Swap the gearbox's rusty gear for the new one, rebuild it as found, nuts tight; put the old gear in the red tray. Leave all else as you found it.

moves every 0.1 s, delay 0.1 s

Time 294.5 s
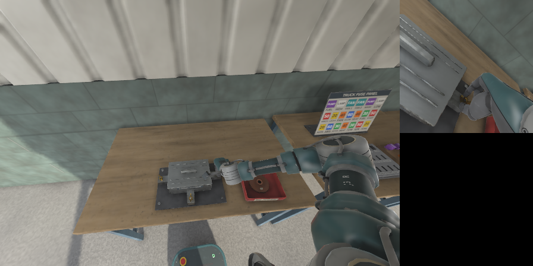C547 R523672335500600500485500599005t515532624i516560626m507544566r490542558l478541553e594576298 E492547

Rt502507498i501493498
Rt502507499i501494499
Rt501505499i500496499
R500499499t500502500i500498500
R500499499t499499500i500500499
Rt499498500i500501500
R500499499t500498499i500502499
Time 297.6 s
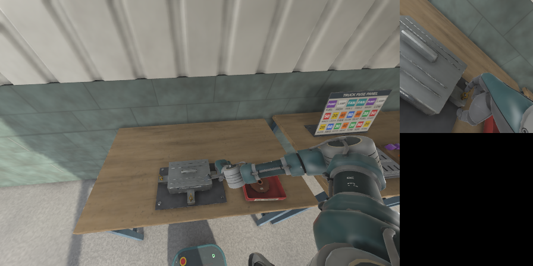C547 R526670332500600501484499599029t515517624i516579625m507543574r490540566l479539559e598575295 E492547

R512500486i498501500
R507500483i498498500
R500500482i498496500
R494500483i499494500
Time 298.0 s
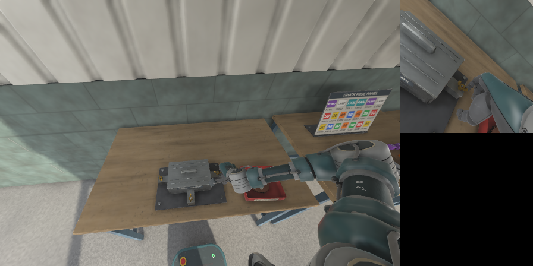C547 R529670326500600501485499599031t515517624i514583625m507543574r490540566l479539559e601575292 E492547

R488500487i501492501
R483500492i502492501
R482500499i502492500
R483500504
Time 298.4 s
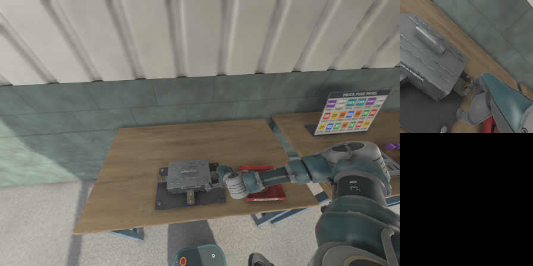C547 R523670323500600501485499599027t515517624i514575626m507543574r490540566l479539559e597578294 E492547

R486500509e489499511
R490500513i501500500
R496500516i501502500
R503499515i501504500
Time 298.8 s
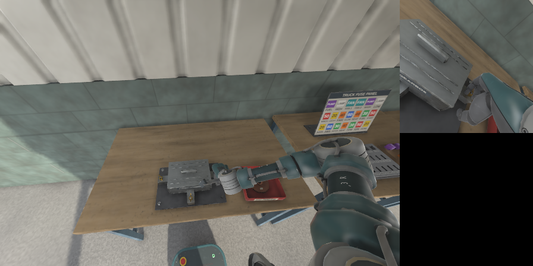C547 R520671328500600500485500599024t515517624i516570625m507543574r490540566l479539559e594578298 E492547

R510499512i500506501
R514500507i499508501
R516500502i499508501
R517500496i498507500
